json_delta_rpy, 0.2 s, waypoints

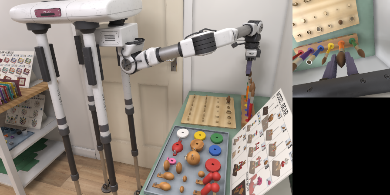R 790 258 222, 0 2 -100, 1 100 2, 21. Base. Camera 685 -1002 615, -33 85 -41, 94 33 -6

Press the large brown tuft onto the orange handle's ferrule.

{"arm": {"position": {"x": 14.1, "y": -1.8, "z": -3.8}, "rotation": {"roll": -0.2, "pitch": -0.2, "yaw": 0.0}, "grip": 0.00}, "base": {"forward": 0.1, "left": 0.0, "turn_left": 0.0}}
